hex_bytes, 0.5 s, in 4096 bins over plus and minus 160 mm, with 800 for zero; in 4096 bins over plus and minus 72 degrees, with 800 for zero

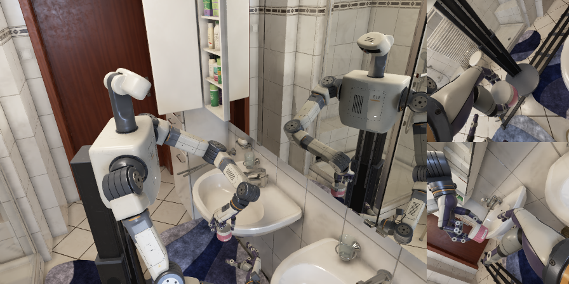R 52 959 894, -64 0 77, 77 0 64, 96, tips 15 -12 123, 23 106 124, 6 106 125, -10 40 66, -21 39 60. L -4 914 995, 0 100 0, 100 0 -1, 55, tips 15 -11 124, 24 -82 125, 6 -81 125, -10 -43 56, -22 -42 50. Base. Camera 1066, -2 45 89, 100 5 0

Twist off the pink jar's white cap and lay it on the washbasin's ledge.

834871A4C80880780025C80489F81580877581380577A8008008008007FD7FC7F280080080080080080095A800800800800800800800800800800800800800800800800800800
